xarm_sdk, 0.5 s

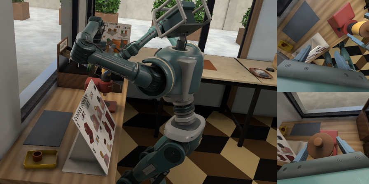R 473 -21 250, 55 54 -64, 71 -71 1, 86. L 430 143 346, 1 0 -100, -39 -92 0, 78. Base. Camera -373 1207 794, 40 -82 -41, -87 -48 11
right.set_servo_cartesian([473.0, -20.6, 249.8, 179.5, -50.0, 45.2])
right.set_gripper_position(662)
left.set_servo_cartesian([430.4, 143.1, 345.7, 179.9, -0.4, -23.3])
left.set_gripper_position(602)
base.move(0.0, 0.0, 0.0)

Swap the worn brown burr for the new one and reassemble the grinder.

right.set_servo_cartesian([452.2, -41.7, 274.8, 179.5, -50.0, 45.3])
left.set_servo_cartesian([430.3, 143.1, 345.6, 179.9, -0.5, -23.2])
base.move(0.0, -0.1, 0.0)
